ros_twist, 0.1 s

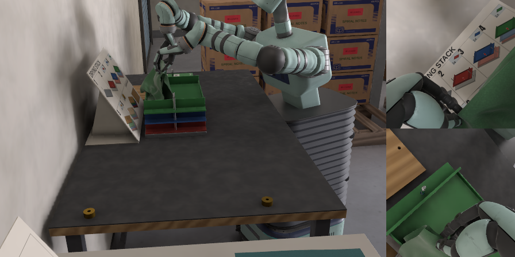R 596 -126 1044, 58 -20 -79, -74 27 -62, 0, tips 17 35 103, 19 48 105, 4 44 103. L 655 36 1044, 32 -11 -94, -88 32 -34, 0, tips 9 -34 104, 18 -44 105, 1 -45 105. Base. Camera 1120 1454 1444, -35 -85 -39, -92 39 -3

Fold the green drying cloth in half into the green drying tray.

right_twist: {linear: {x: -0.060, y: 0.022, z: -0.039}, angular: {x: 0.03, y: 0.11, z: 0.00}}
right_gripper: {position: 0.000}
right_thumb: {thumb_x: 0.000, thumb_y: 0.000, thumb_z: 0.000}
right_index: {index_x: 0.000, index_y: 0.000, index_z: 0.000}
right_middle: {middle_x: 0.000, middle_y: 0.000, middle_z: 0.000}
left_twist: {linear: {x: -0.059, y: 0.019, z: -0.038}, angular: {x: 0.00, y: 0.00, z: 0.00}}
left_gripper: {position: 0.000}
left_thumb: {thumb_x: 0.000, thumb_y: 0.000, thumb_z: 0.000}
left_index: {index_x: 0.000, index_y: 0.000, index_z: 0.000}
left_middle: {middle_x: 0.000, middle_y: 0.000, middle_z: 0.000}
cmd_vel: {linear: {x: 0.000, y: 0.000}, angular: {z: 0.00}}
